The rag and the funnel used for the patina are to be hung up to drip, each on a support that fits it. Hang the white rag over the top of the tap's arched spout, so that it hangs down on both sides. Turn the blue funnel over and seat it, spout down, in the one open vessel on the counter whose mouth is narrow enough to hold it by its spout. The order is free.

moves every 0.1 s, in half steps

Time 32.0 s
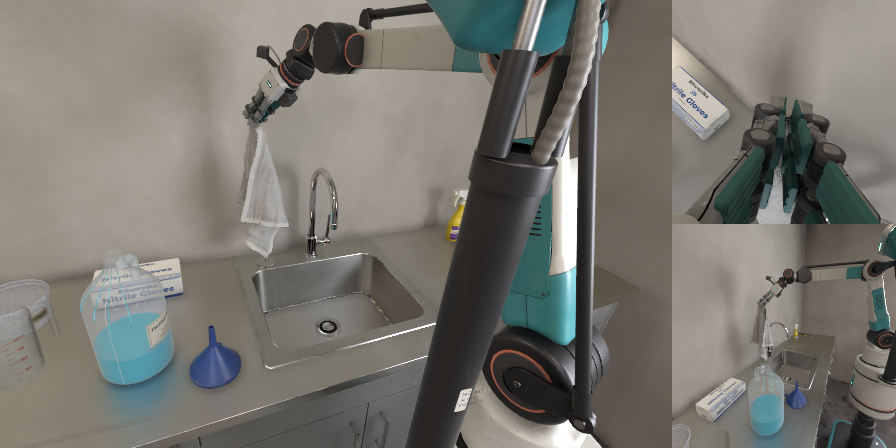C526 R447542485437568538555505583006e561494364

hold
hold
hold
hold
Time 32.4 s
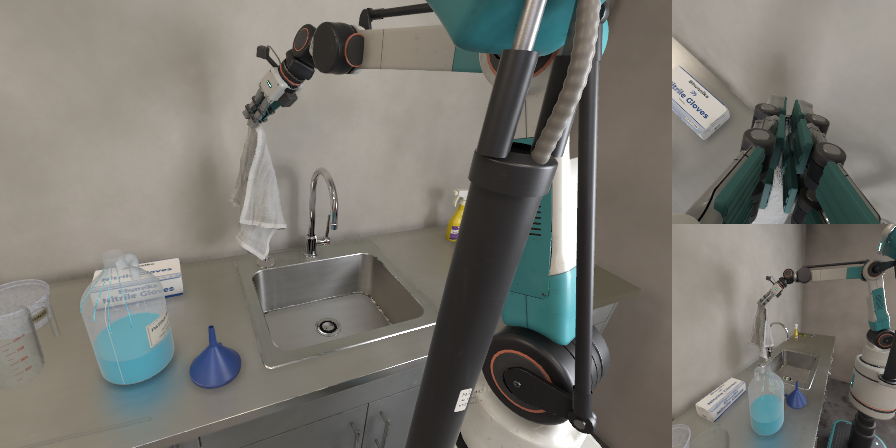C526 R447542485437568538555505583006e561494364

hold
hold
R522498504
R541498511499502497500
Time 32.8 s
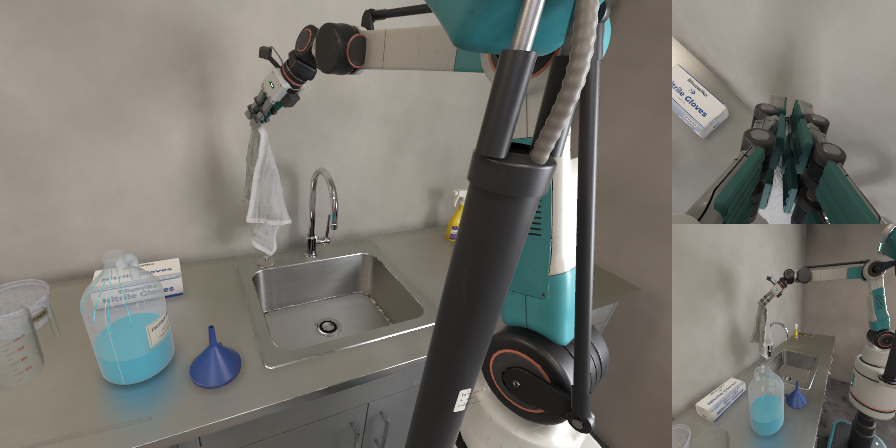C526 R450542486437568538555505583006e562494364

R563494519498506495500
R578494527498510493500
R583496529498510493500
R583498529498510493500
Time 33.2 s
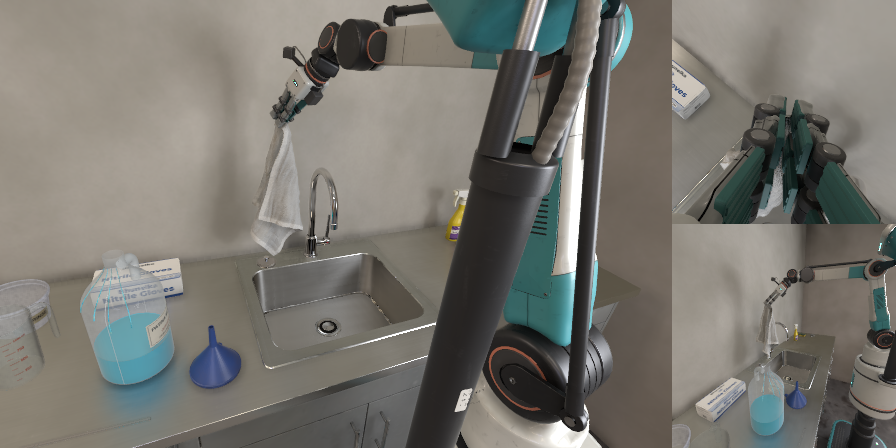C526 R466542492443572541561503579006e566493362

R585498530498510493500
R585496530496510492500
R585496530496510492500
R585496530496512492500
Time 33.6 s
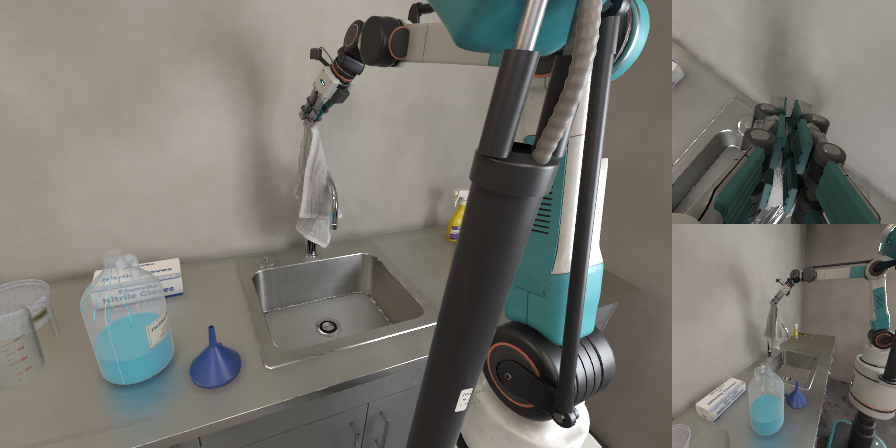C526 R485542499450576543567502574006e569492362

R584496527496512494500
R580496526498510495500
R565496520498508495500
R546496515500506496500
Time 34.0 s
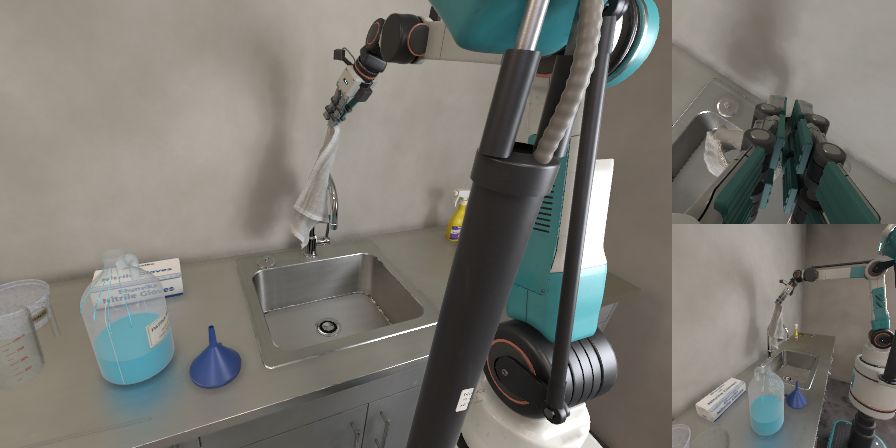C526 R500541505456578544572501570006e571492363

R523498507
R509498499501502498500
R503496497
hold
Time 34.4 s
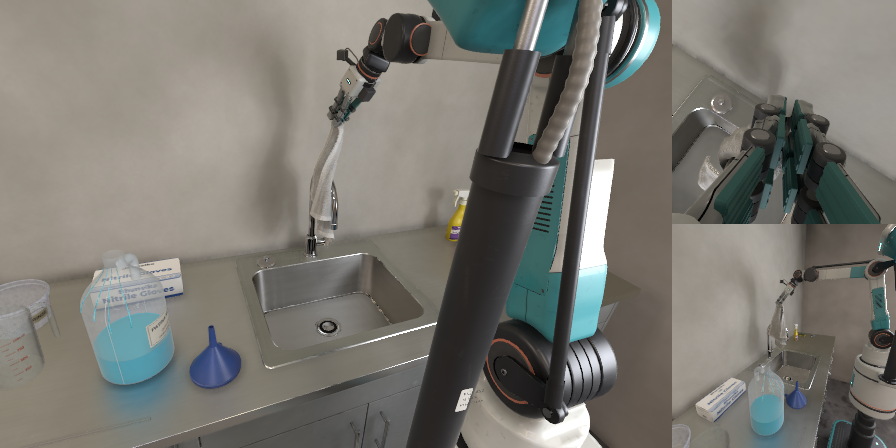C526 R502542506458579545573500569006e572492363

hold
hold
hold
hold
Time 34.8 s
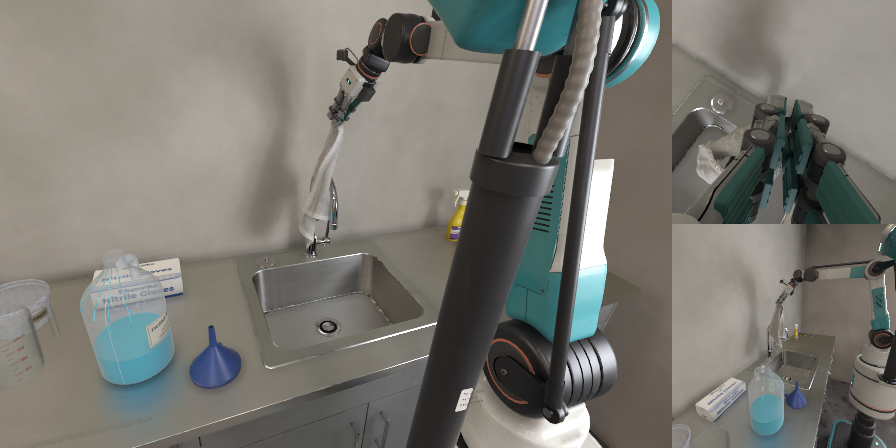C526 R502542506458579545573500569006e572492363

hold
hold
hold
hold
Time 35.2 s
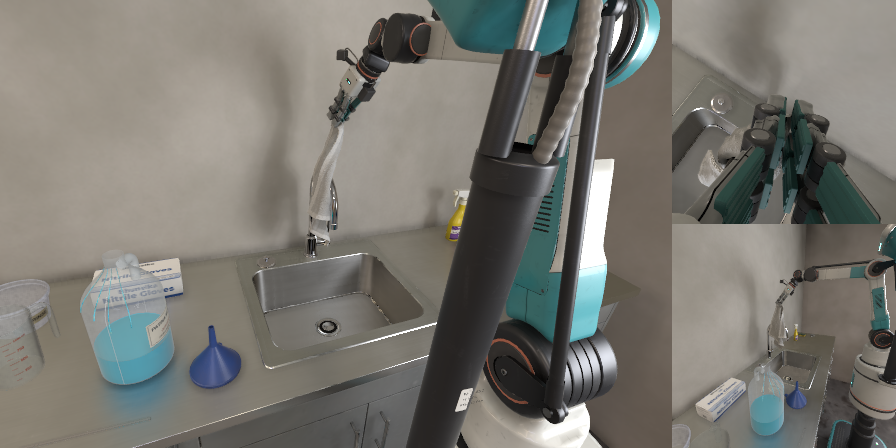C526 R502542506458579545573500569006e572492363

hold
hold
hold
hold
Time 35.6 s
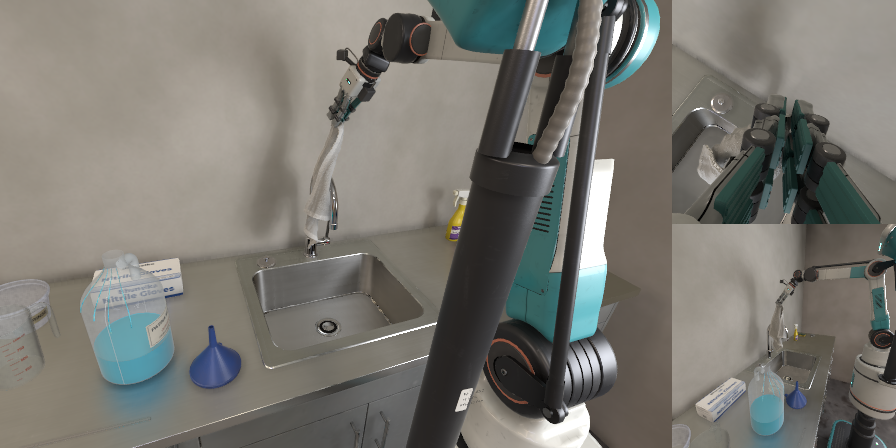C526 R502542506458579545573500569006e572492363

hold
hold
hold
hold
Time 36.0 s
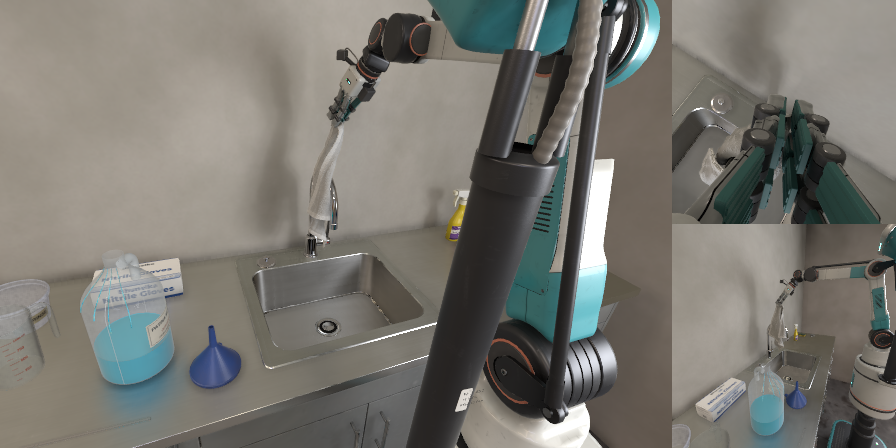C526 R502542506458579545573500569006e572492363

hold
hold
hold
hold
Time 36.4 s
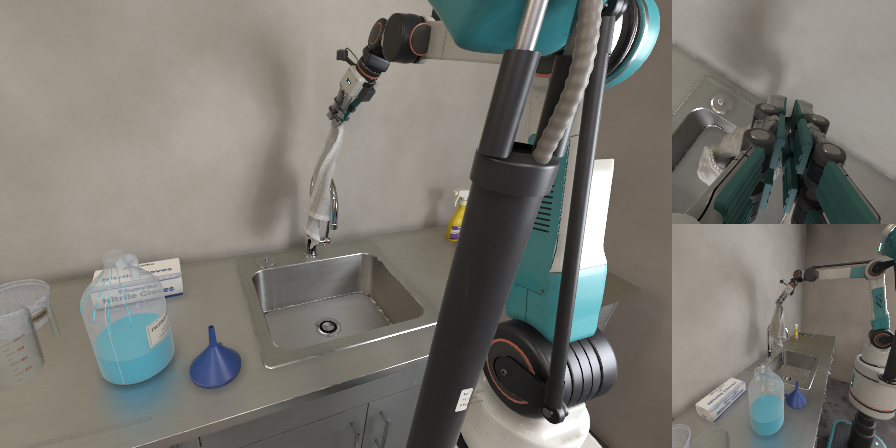C526 R502542506458579545573500569006e572492363

hold
hold
hold
hold
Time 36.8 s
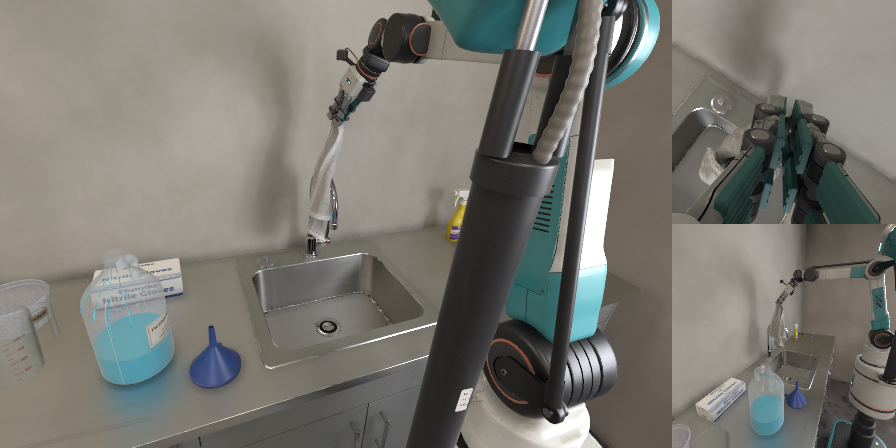C526 R502542506458579545573500569006e572492363

hold
hold
hold
hold
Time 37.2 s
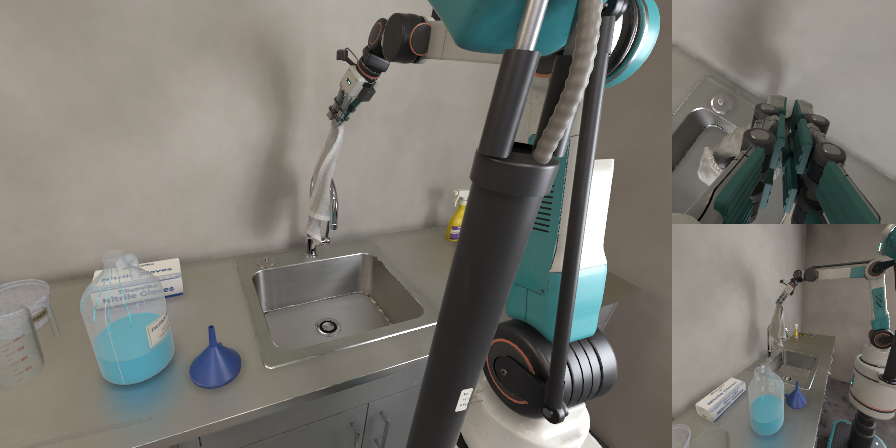C526 R502542506458579545573500569006e572492363

hold
hold
hold
hold
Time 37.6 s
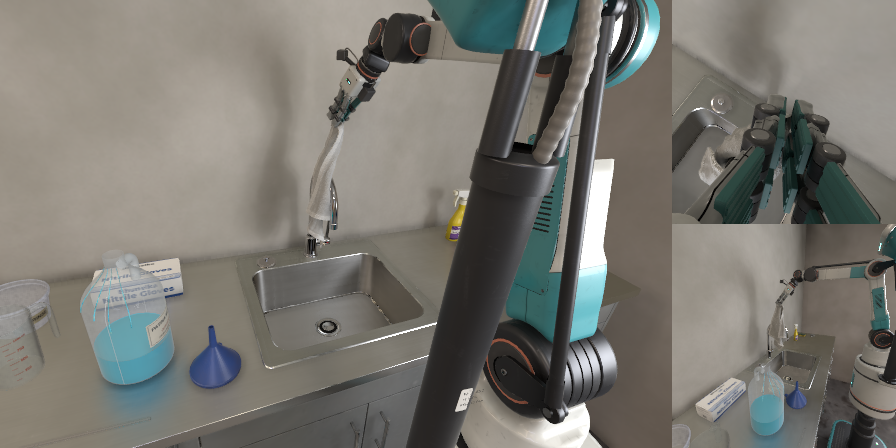C526 R502542506458579545573500569006e572492363

R517504506500504500500
R533512514500506500500
R547518522500508500500
R556524527500510500500
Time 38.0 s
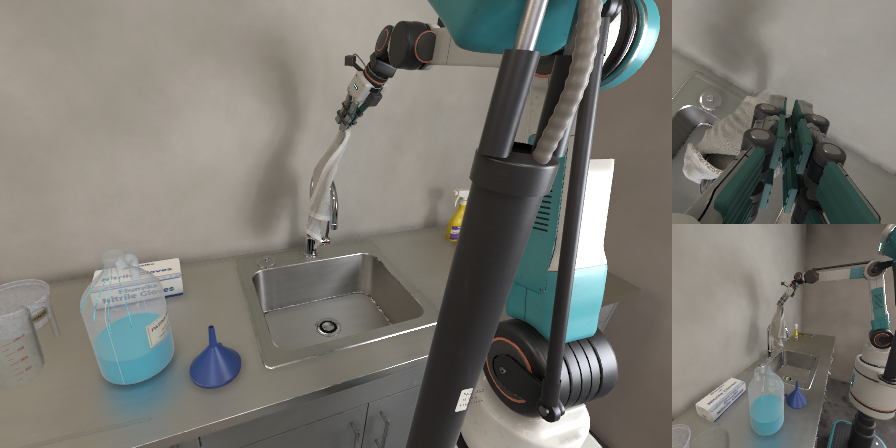C526 R509545510460579547576500565006e572492364

R559526531500512500500
R559526531500512500500
R560528529500510500500
R557532525500510500500
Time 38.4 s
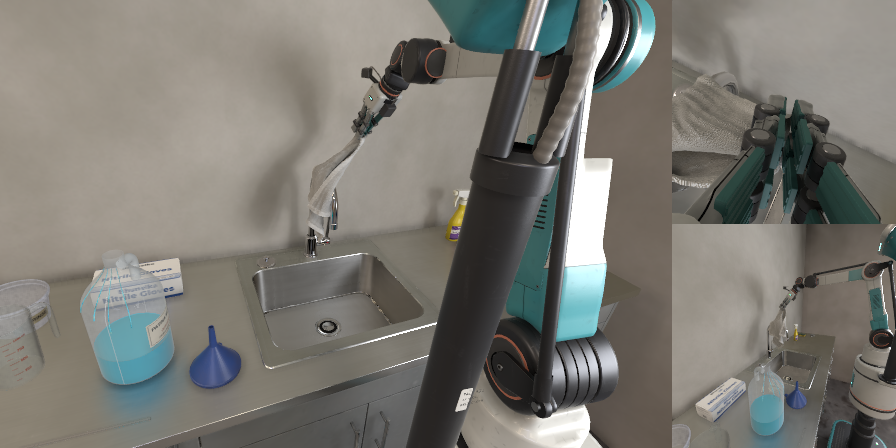C526 R520552516463579550580500559006e574493367

R551540523500510500500
R542548520500508500500
R527556512501506498500
R515560506
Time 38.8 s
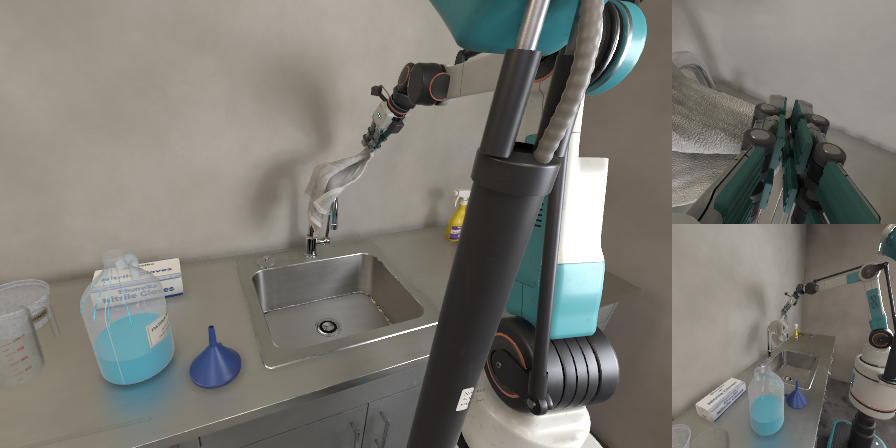C526 R529563521466578552584500555006e574494370

R506562500
R503564497
R500564496
R496562494
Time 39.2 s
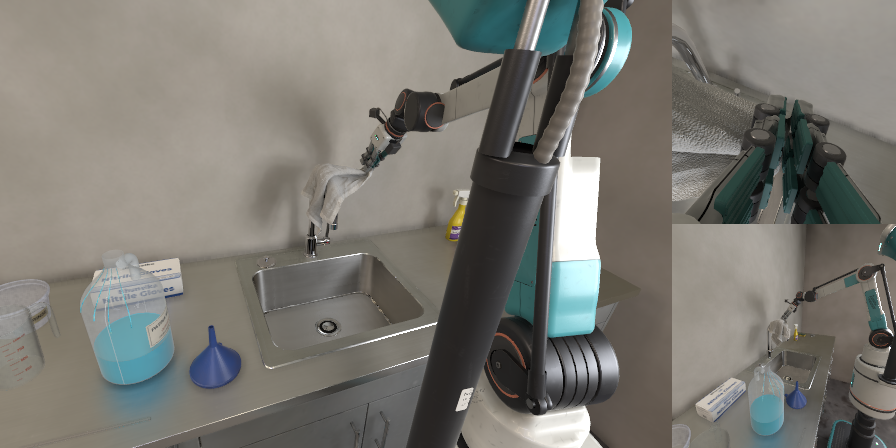C526 R530578521467578552584500554006e574495374

R492560493498498499500
R490556492
R485554490500496500500
R479552488500496500500
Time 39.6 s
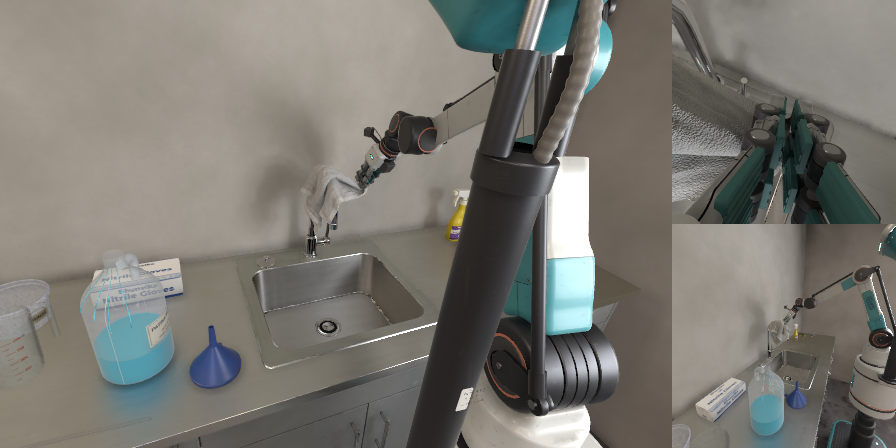C526 R526593519465578551583500556006e572497379

R477550487498496499500
R475546486498496499500
R479538488500496500500
R483528487500496500500
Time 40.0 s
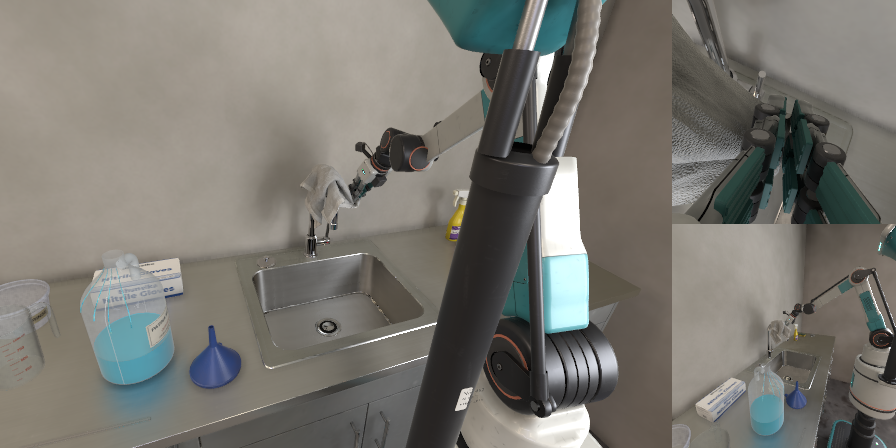C526 R521604517464579550581500559006e570499383

R492514493
R499502497
hold
hold
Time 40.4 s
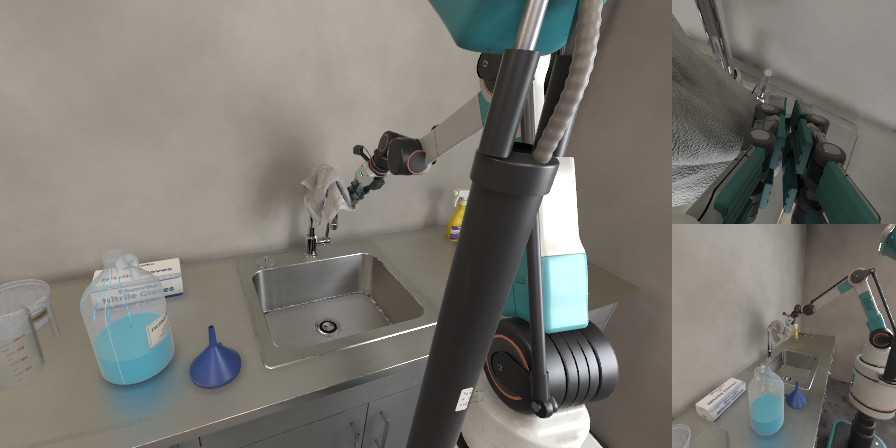C526 R520605517464579550581500559006e569500384

hold
hold
hold
R501496498
hold
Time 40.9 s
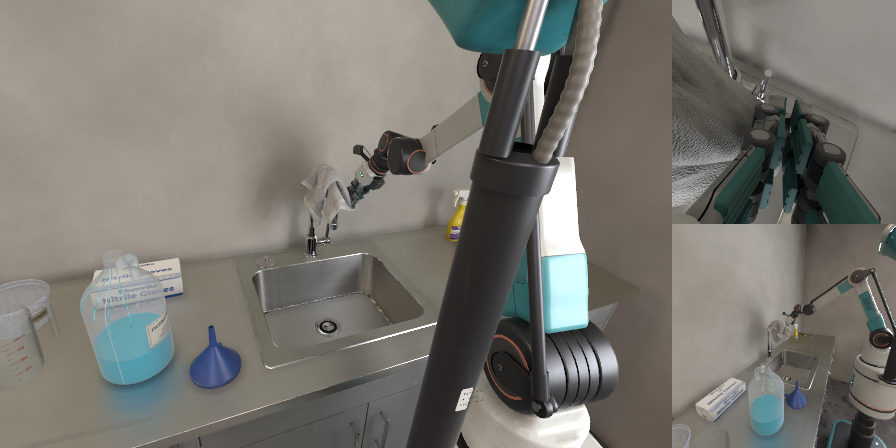C526 R520605517464579550581500559006e569500384

hold
hold
R503498499
hold
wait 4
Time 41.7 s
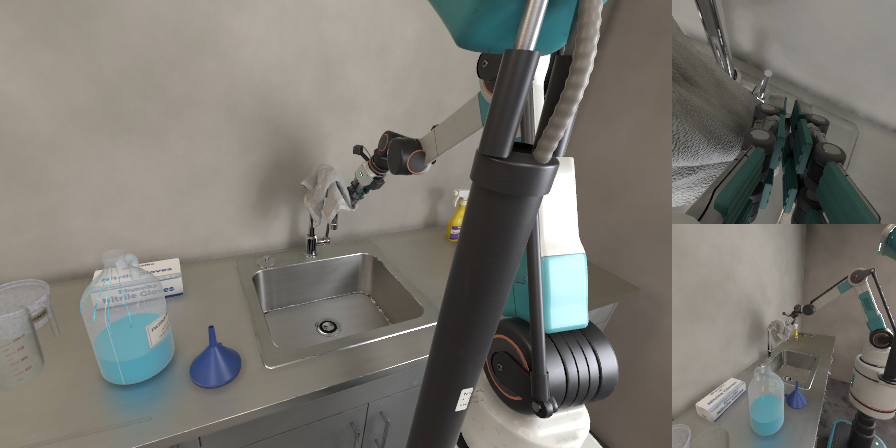C526 R520605517464579550581500559006e569500384

R493504491500498500500
R485510484500496500500
R479514482500496500500
R478516479500496500500
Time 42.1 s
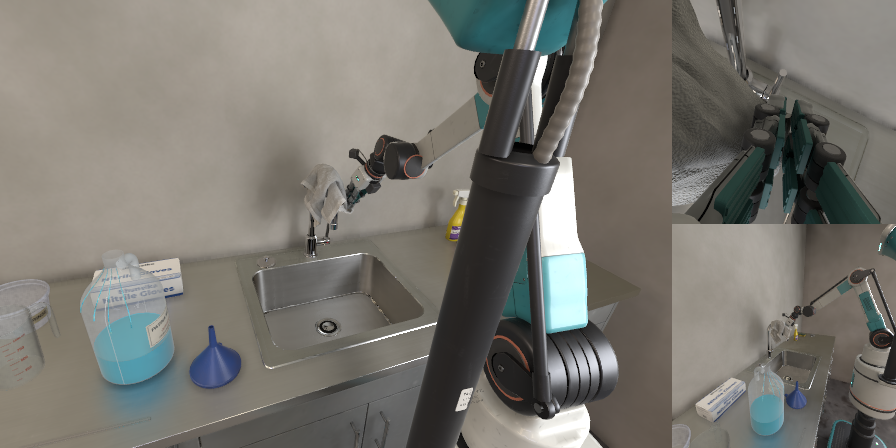C526 R516608514462579549579500561006e568500384

R480516480500496500500
R483512483500496500500
R491506490
hold
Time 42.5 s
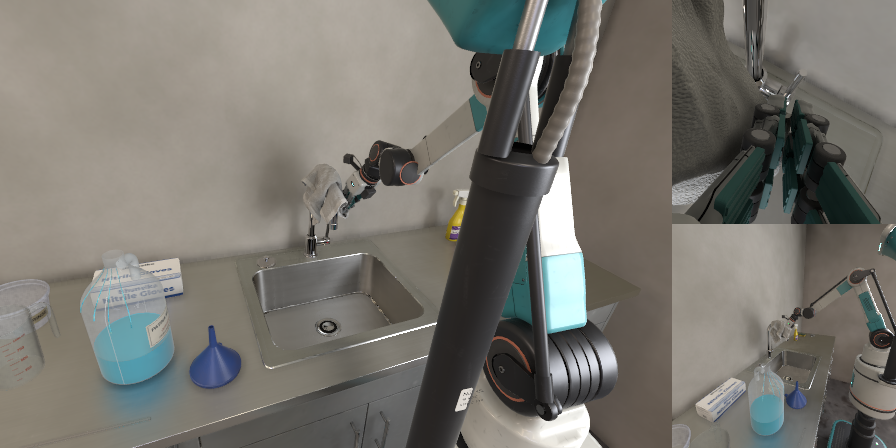C526 R512611511461579548578500563006e567500384

hold
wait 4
R503496499500500500525
hold
hold
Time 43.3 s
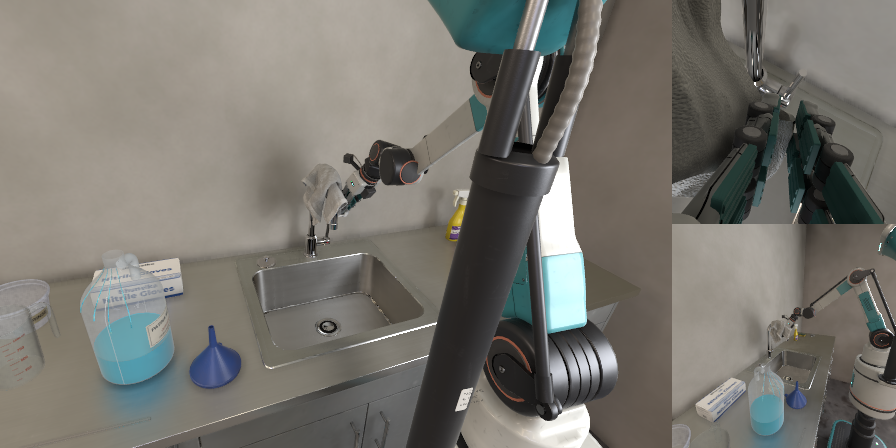C526 R512611511462579548578500563024e567500384

hold
hold
hold
R517494500500502500503
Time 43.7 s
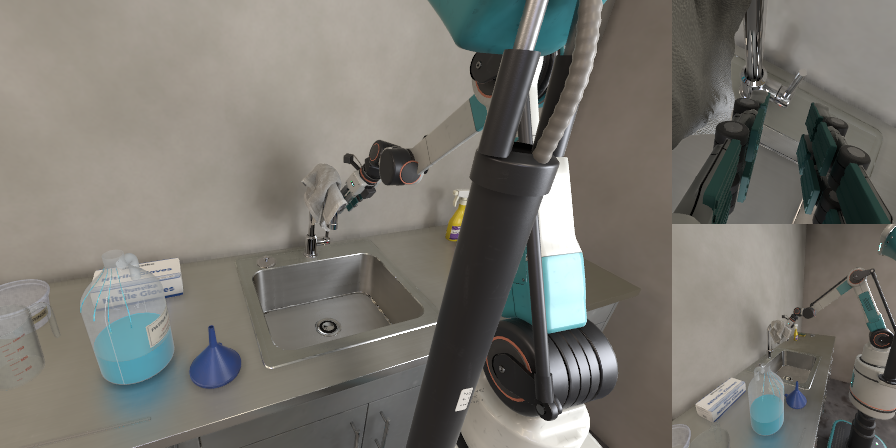C526 R512611511462579548578500563031e567500384

R537488505500506500509
R559482509500508500500
R572480508499508502510
R576484486499500504500
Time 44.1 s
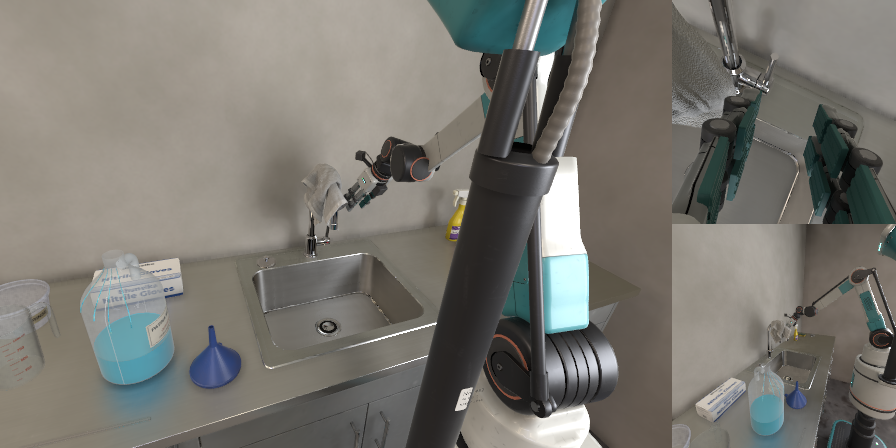C526 R524608513464579549581501559049e571499382

R574492457496490505509
R561498427497482507500
R541504407498474510510
R521506399500470513500
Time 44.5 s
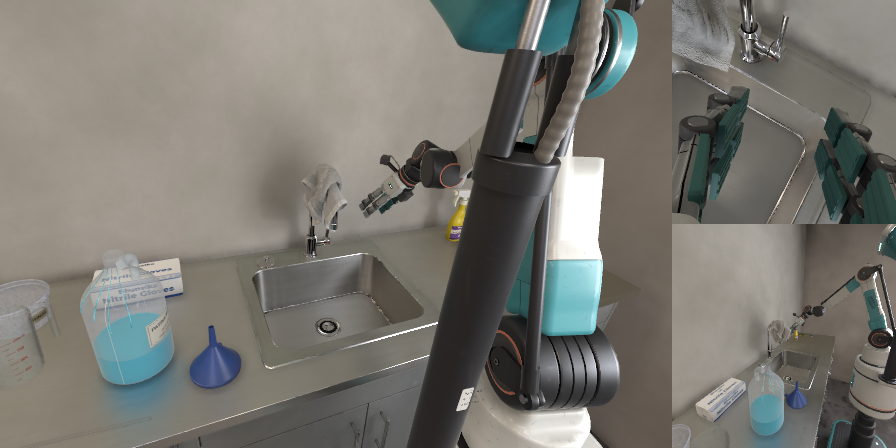C526 R537608498453577542572506569068e577495374

R504506397501468513509
R488506395503468514500
R474506397503468514509
R460506400503468514500
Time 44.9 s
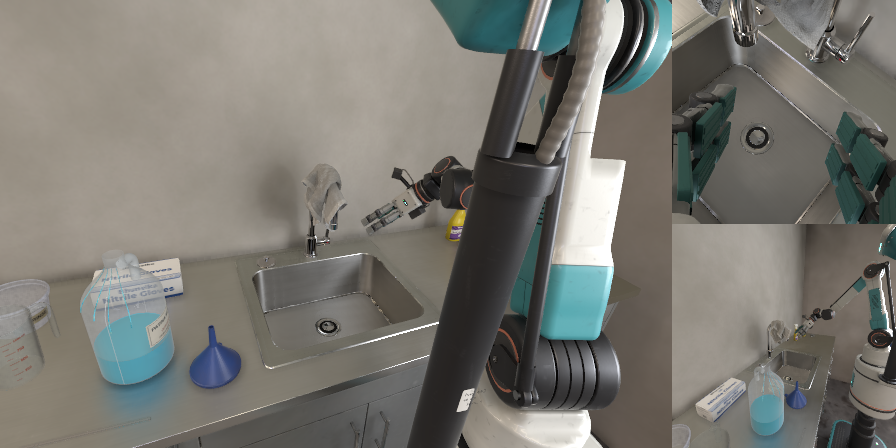C526 R536609478438571533556510583079e580493367

R451506403503468514509
R443506406503468514500
R437504410501468513508
R433504415501466513500
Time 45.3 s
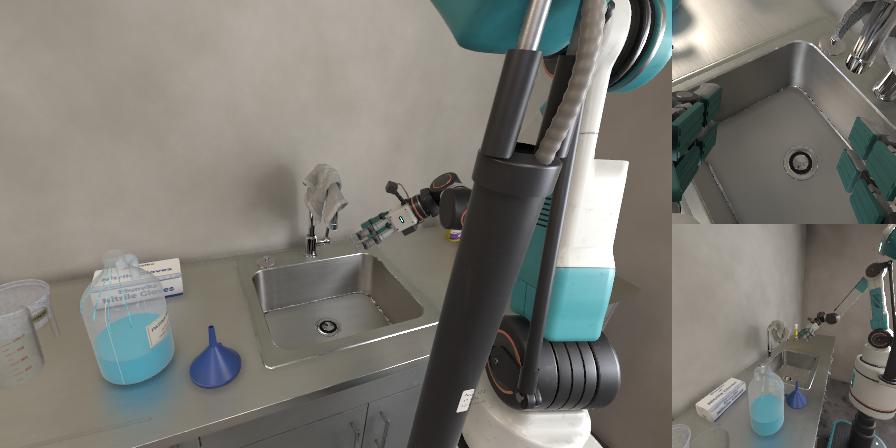C526 R523611455424562517531512594101e578492365

R430504418501464513508
R424504423502464511500
R421504426502464511508
R420504428502464511500
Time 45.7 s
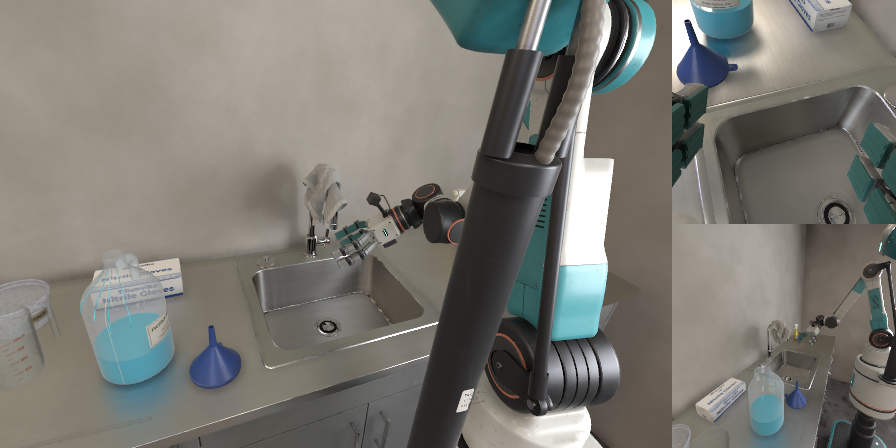C526 R506612438416555497504511599116e574493369

R421504432500464511504
R419504436500464513500
R417504441500464513500
R418504444500464511500
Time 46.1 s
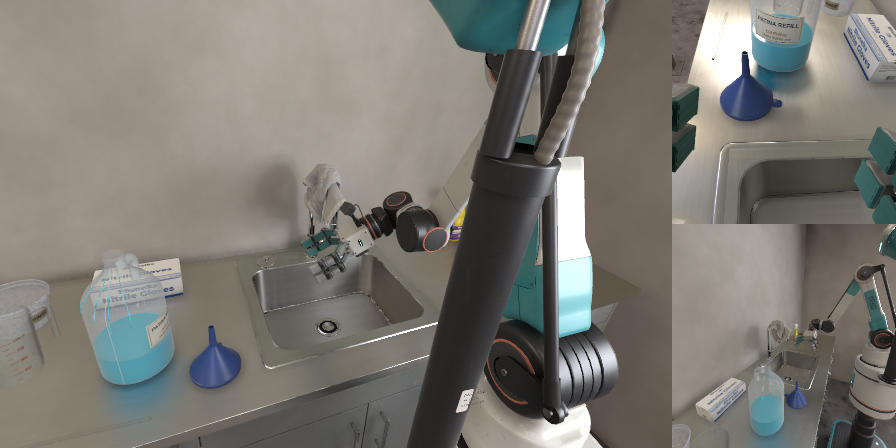C526 R490613426415548477480510597120e566497377

R418504446500464511500
R416504450500464513500
R416504456500464513500
R420504462501466515500
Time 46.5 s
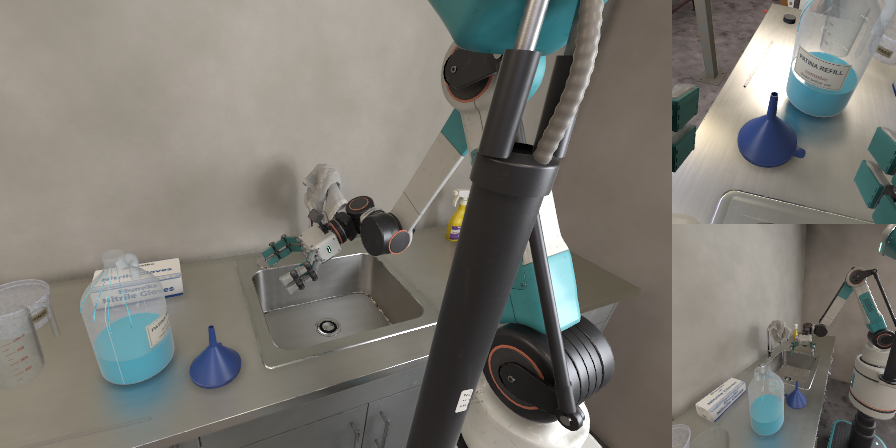C526 R469615413422541452450506587120e554503384

R427504466501470515500
R445504475500478511500
R463502484500486506500
R484498492500494504500
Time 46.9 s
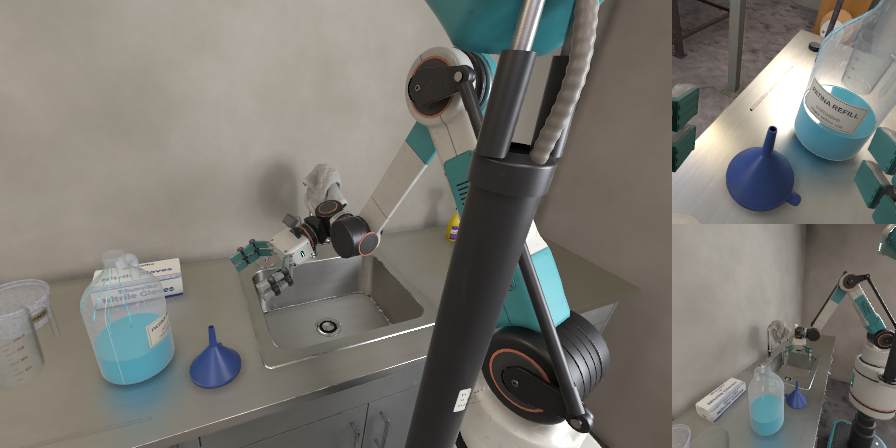C526 R457616409428535440436501577120e544509388

hold
R503498499
hold
hold
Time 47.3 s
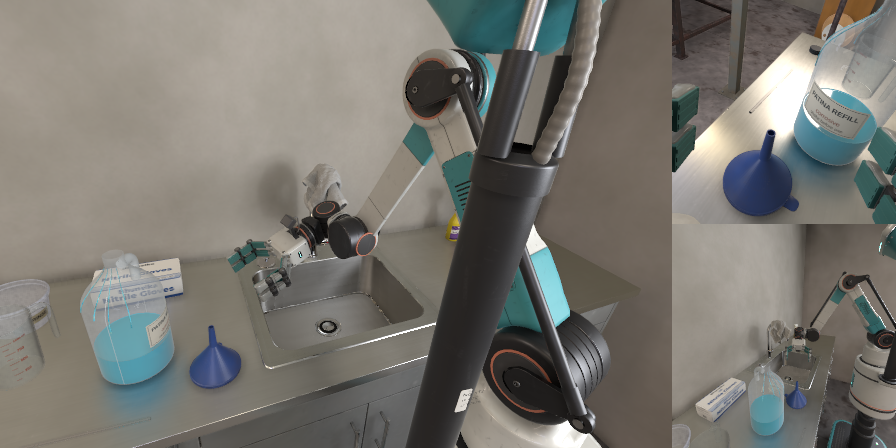C526 R456616408428534439435500576120e544510389

hold
R503500499
R503510499e497516503
R503522499e499530502
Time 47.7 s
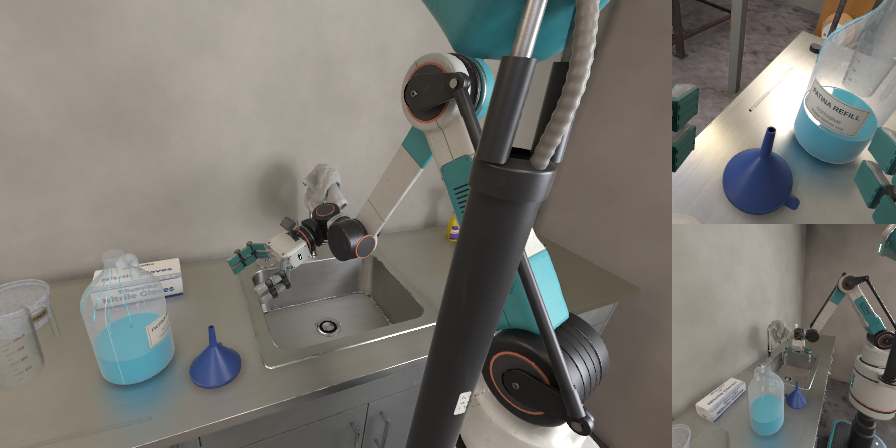C526 R456619408428534439435500576120e543511389

R503534497e499542502
R503544497e495548507
R503550499e491552512
R503546499e493550508
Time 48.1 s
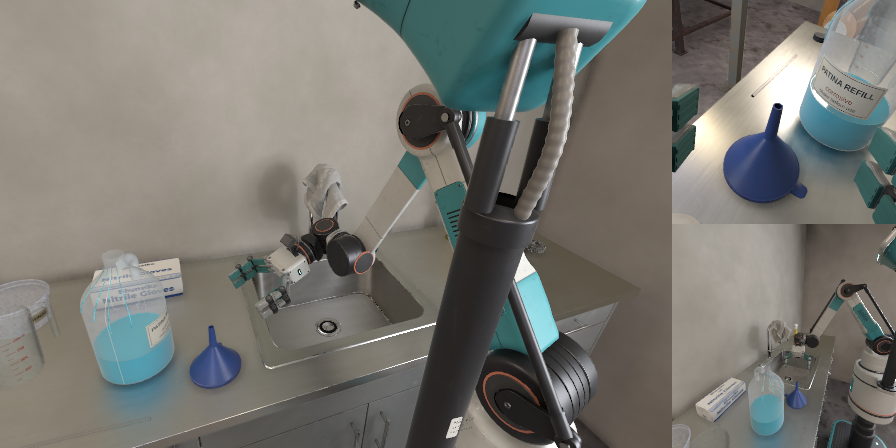C526 R456630408428534439435500576120e543521389

R503542499e496548505
R503540499e496546505
R503538499e497544503
R503538499e497544503
